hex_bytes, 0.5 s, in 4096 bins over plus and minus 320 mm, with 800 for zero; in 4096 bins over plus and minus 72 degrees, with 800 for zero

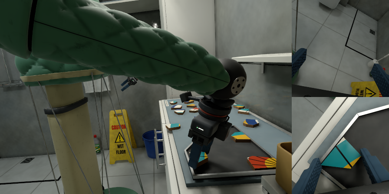R 114 254 409, -21 96 20, 66 -1 75, 67. L -206 182 1370, -84 55 1, -12 -20 97, 110. Camera 305, -2 20 98, 99 11 0

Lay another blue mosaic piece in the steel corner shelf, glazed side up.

7EF7FE8437F87FA80C786800800800800800800000
